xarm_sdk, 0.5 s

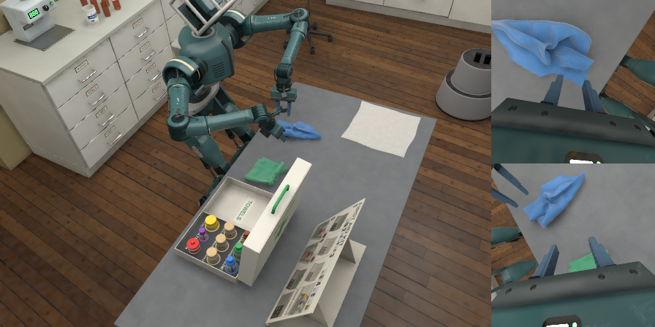R 483 -192 135, 11 47 -88, 95 -31 -4, 58. L 408 13 68, 7 -17 -98, -97 -24 -3, 37. Base. Camera 1055 -1300 1343, -38 56 -74, 87 49 -8
right.set_servo_cartesian([482.9, -192.3, 135.2, -177.1, -28.6, 70.3])
right.set_gripper_position(446)
left.set_servo_cartesian([408.4, 12.6, 68.1, -178.4, -10.4, -76.6])
left.set_gripper_position(287)
base.move(0.0, 0.0, 0.0)

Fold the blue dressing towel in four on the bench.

right.set_servo_cartesian([453.7, -208.6, 140.5, -179.5, -34.9, 87.4])
left.set_servo_cartesian([404.8, 9.3, 58.0, -179.5, -5.6, -89.5])
base.move(0.0, -0.2, 0.0)
